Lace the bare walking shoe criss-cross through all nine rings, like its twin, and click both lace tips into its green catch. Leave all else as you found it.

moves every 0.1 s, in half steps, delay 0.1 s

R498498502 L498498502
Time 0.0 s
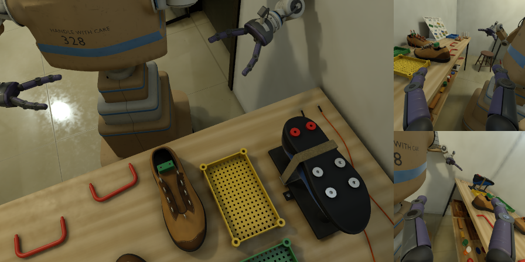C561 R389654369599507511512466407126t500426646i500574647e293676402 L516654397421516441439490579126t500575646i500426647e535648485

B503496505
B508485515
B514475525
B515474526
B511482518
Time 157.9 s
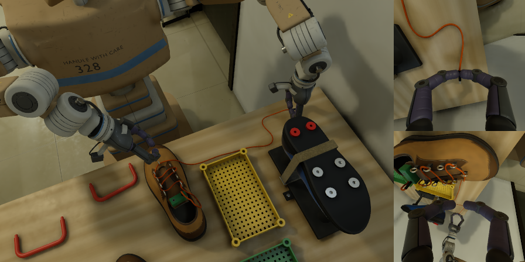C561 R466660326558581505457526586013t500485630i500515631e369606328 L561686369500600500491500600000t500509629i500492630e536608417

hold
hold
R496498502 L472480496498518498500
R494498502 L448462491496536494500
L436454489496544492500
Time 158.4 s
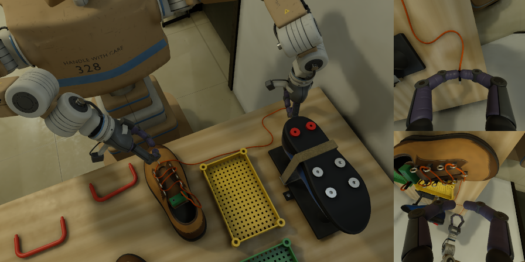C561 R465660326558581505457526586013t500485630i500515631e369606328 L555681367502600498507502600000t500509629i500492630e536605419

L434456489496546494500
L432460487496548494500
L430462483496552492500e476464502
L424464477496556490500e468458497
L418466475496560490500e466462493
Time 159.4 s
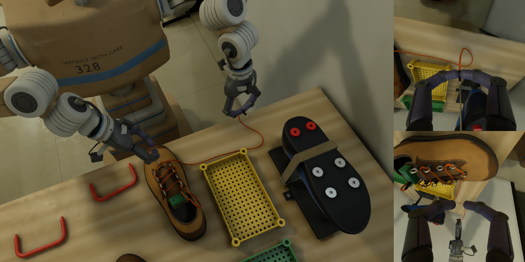C561 R465660326558581505457525586013t500485630i500515631e369606328 L517666353511598482591497541000t500509629i500492630e523589419

L425486467494576484500
L436492469494574484500
L442496469494572484500
L446502471492570482500
L452506471492568482500
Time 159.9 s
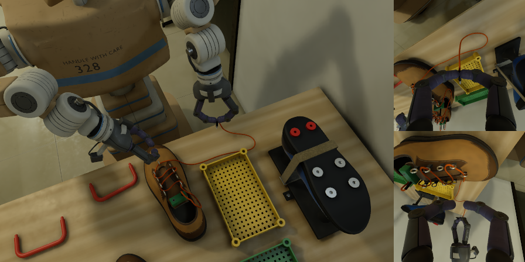C561 R465660326558581505457526586013t500485630i500515631e369606328 L501666344511594469596482478000t500509629i500492630e517587415

L454508471494564484500
L454508471494560484500e480500480
L454508471494554484500
L456508471492552486500
L454508469494548486500
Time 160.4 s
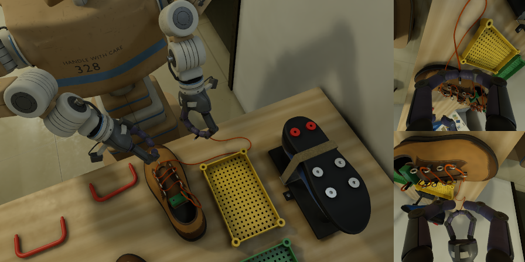C561 R465660326558581505457526586013t500485630i500515631e369606328 L491668336506592461573469439000t500509629i500492630e512587410

L456508469494546488500
L456508471494542488500
L458508473494538490500
L472504482496524492500
hold
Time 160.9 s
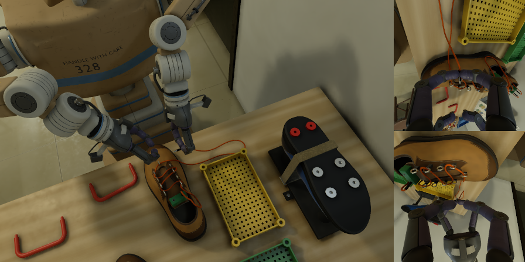C561 R465660326558581505457526586013t500485630i500515631e369606328 L481670328501590456544460420000t500509629i500492630e507589404

L498498502
L500498504498500502500
hold
hold
hold
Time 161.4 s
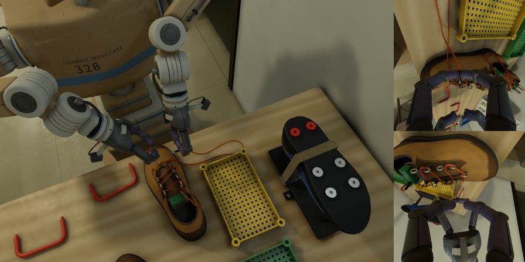C561 R465660326558581505457526586013t500485630i500515631e369606328 L481670329501589455544460420000t500509629i500492630e508589405

L498496502
L500496502
hold
hold
L500496502
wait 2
R508518496 L496508494t500496498i500508496
R518538490 L492520486t500493496i500511493
R522548486 L492526482
R520542488498502498500 L494522484498502500500i500512493e490514480
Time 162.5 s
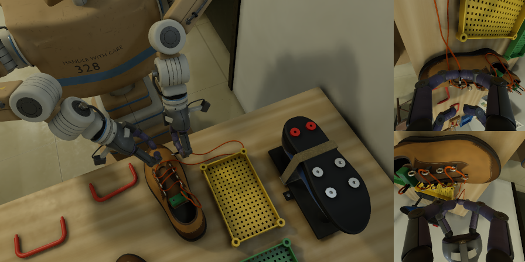C561 R468665324558581505457525586013t500485630i500515631e372610327 L480673327501590455544460420000t500509630i500492630e507591402

R512526494 L496514492
R504508500
hold
hold
R498498502
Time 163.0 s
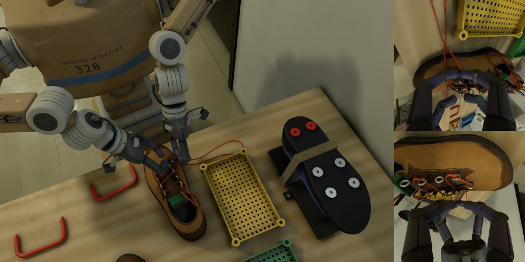C561 R470670323559581504458526587013t500485630i500515631e374612326 L480676325500589455544459420000t500509630i500493631e506592401

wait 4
R500498502 L500504498
R500500500 L502510496
R500502498502500502500 L502512496
R500504498 L500508496
R500504500500500500500 L498504498
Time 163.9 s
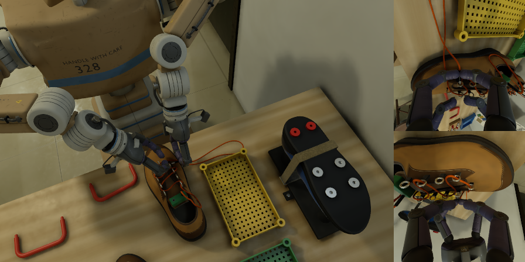C561 R470671322558581505457525587013t500485630i500515631e375613326 L480678324500589455544459420000t500509630i500493631e506593399

R500504500 L496500498
R500502500 L492496500
R500502500 L490496498500500502500
R500504500 L490496498
R500506498 L490496498
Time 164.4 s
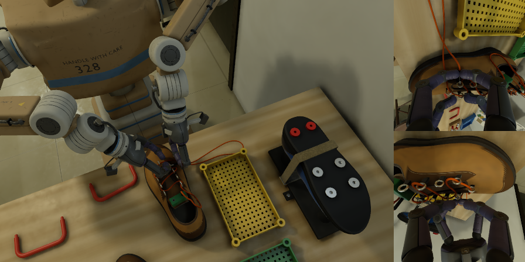C561 R471673322558581505457526587013t500485630i500515631e375614326 L478679323499589455544460420000t500509630i500493631e505594398

R500508498 L490494498
R500508498 L490494498
R500508498 L490494498
R500506498 L488494498
R500504498 L488496498
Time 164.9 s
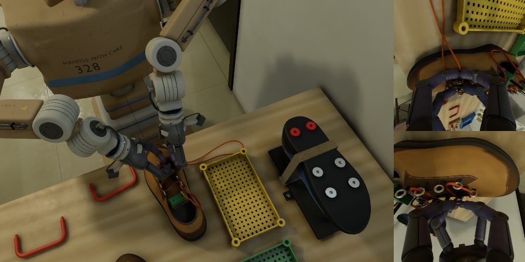C561 R471675321558581505457526587013t500485630i500515631e375615326 L476678321499589455544460420000t500509630i500493631e503594397

R500502500 L490496500
hold
L498496502
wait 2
Rt500506500i500494500
hold
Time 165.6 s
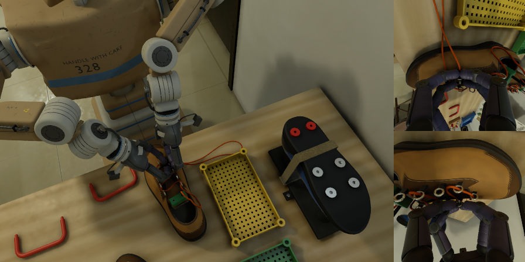C561 R471676320558581505457526587012t500486630i500514631e375616326 L475678321499589455544460420000t500509630i500493631e502594397

Rt500505500i500494500
Rt500504499i500494499
Rt500498499i500494499
Rt500499499i500499499
Rt500505497i500492495
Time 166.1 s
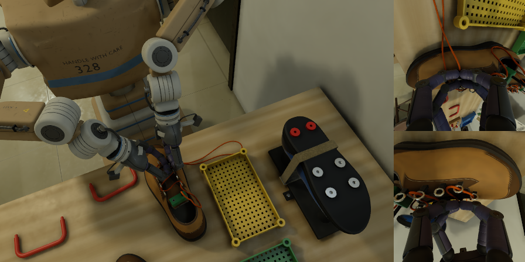C561 R471676320558581505457526587000t500490630i500507631e375615326 L475678321499589455544460420000t500509630i500493631e503594397

Rt500510494i500486490
Rt500513492i500481486
hold
Rt500513491
Li500510493
Rt500513491i500480485 Lt500498498i500504497
Lt500504500i500496499
Lt500506500i500493500
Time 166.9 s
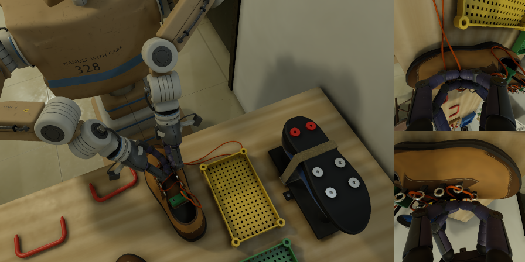C561 R471676320558581505457526587000t500491630i500507631e375615326 L475678321499589455544460420000t500509629i500492630e503594397

Lt500507501i500492501
Lt500503501i500495501
Lt500501500i500498500
hold
R496496500
R488494498 L502496504
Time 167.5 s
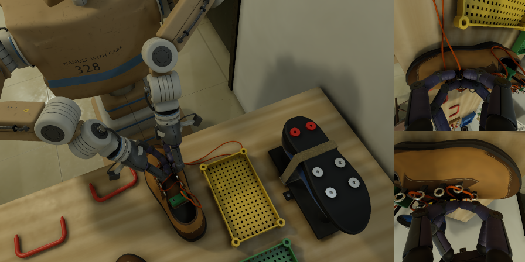C561 R471676320558581505457526587000t500491630i500507631e375615326 L475678321499589455544460420013t500515630i500485630e503594397

R482494496
R480494494 L504494506
R482492494 L504490508
R480490494 L506486512
R480488496 L504480516
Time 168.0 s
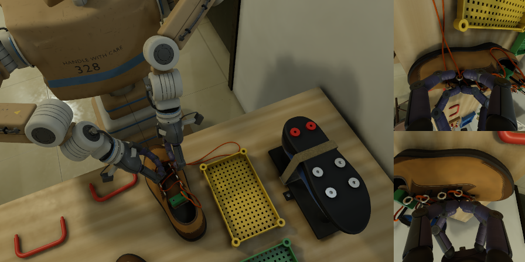C561 R467675318558581505458526587000t500491630i500507631e371615324 L476676322499589455544460420013t500515630i500485630e504593398

R482484502 L502474518
R482478504498498494500 L494462520
R482474506492492484500 L482446522
R478472506488488474500 L474442518496504504500
R476472506488486472500 L474454512488508512500
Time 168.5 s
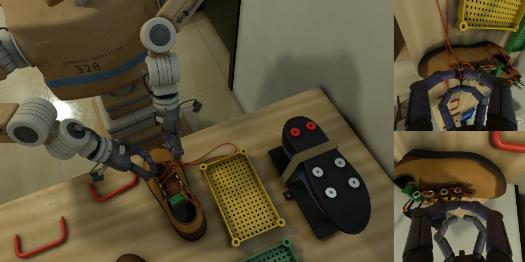C561 R462669319566575504457534583000t500491630i500507631e361615322 L473666327498589454544459420013t500515630i500485630e504587404

R478474506488486472500e432522489 L476472504484512518500e540502523
R480472506488486470500e432526491 L478480500480514522500
R484478506490490478500e452520495 L478484500480514522500
R490486504496494488500 L476484498478514524500
L478486498478514524500
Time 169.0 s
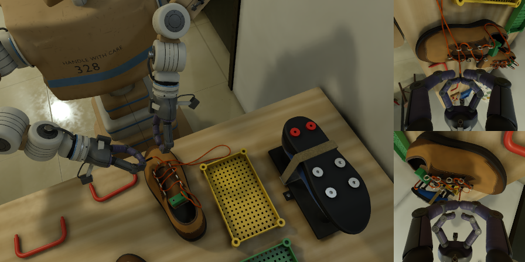C561 R458664319579561504458550576000t500491630i500507631e347620320 L467661326477578441542453422013t500515630i500485630e516590410

L478486498478516526500
L482488500482512520500
hold
hold
hold
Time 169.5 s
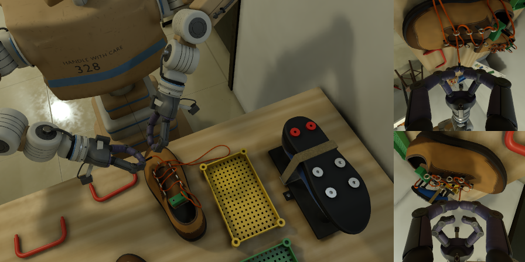C561 R458664320579561505457550576000t500491630i500507631e347620320 L463658326463566435543450425013t500515630i500485630e524596412

hold
R500498502
L500496502
R502500502
hold
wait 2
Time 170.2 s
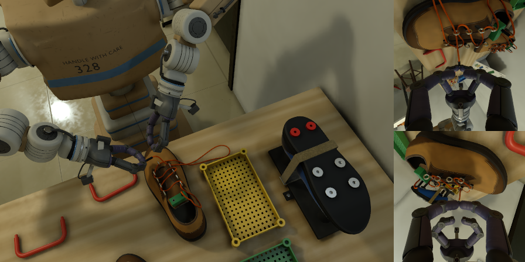C561 R458664319579561505457550576000t500491630i500507631e347620320 L463658326463566435543450425013t500515630i500485630e524596412

L498510494496504504500
L496520486494506508500
L496526482494508510500
L494520484494506508500
R500496504 L494516490496504506500
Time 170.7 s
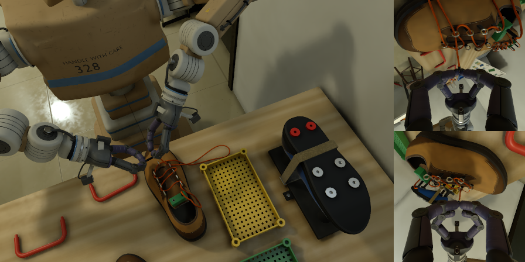C561 R459664319579561505457550576000t500491630i500507631e347620320 L462663322456562435542450425013t500515630i500485630e528602409

L494508492
L496502496
hold
hold
hold
L500496504502500498500
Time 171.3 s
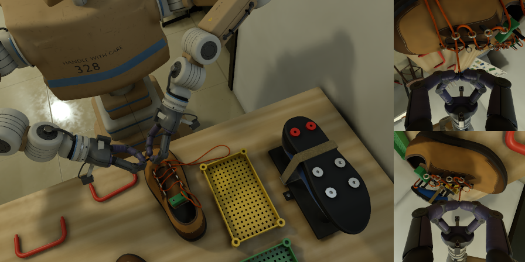C561 R459664320579561505457550576000t500491630i500507631e347620320 L461665321455561434543450425013t500515630i500485630e528604407

hold
L500494504
L500496504500500498500
hold
hold
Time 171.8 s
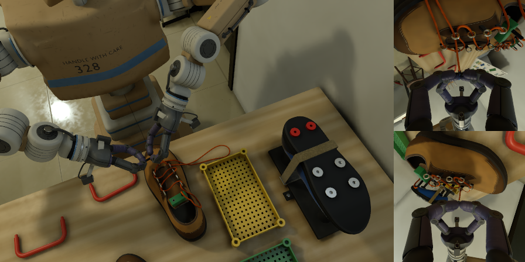C561 R459664320579561505457550576000t500491630i500507631e347620320 L462664321456562435542450424013t500515630i500485630e527603408

Lt500495500i500505500
hold
Lt500495500i500505500
Lt500497500i500505500
Lt500497500i500505500
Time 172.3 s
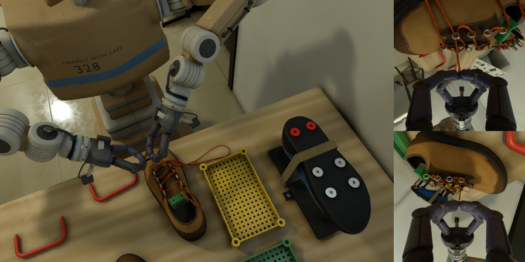C561 R459664320579561505457550576000t500491630i500507631e347620320 L462664321456562435542450424001t500509630i500492631e527603408

Lt500497500i500505500
Lt500500499i500501499
Lt500496496i500508494
Lt500491493i500515489
Lt500488491i500519486
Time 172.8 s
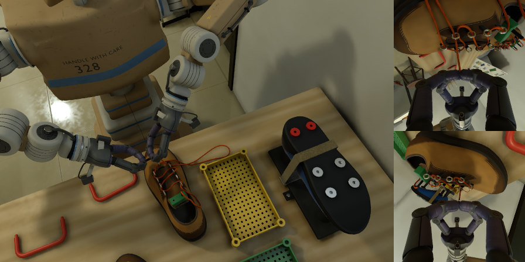C561 R459664320579561505457550576000t500491630i500507631e347620320 L462664321456562435542450424000t500509630i500493630e527603408

Li500518487
Rt500510493i500484489 Li500519487
Rt500503498i500494497
Rt500499500i500501500
Rt500497500i500503500
Rt500494500i500506500
Ri500507500
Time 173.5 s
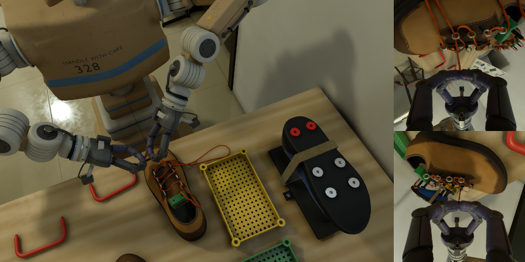C561 R459664320579561505457550576003t500489630i500509631e347620320 L462664321456562435542450424000t500509630i500493631e527603408

hold
hold
R498496502i500501499 L500498502
R490494498 L512498506500498500500
R482488494 L522498510502498498500
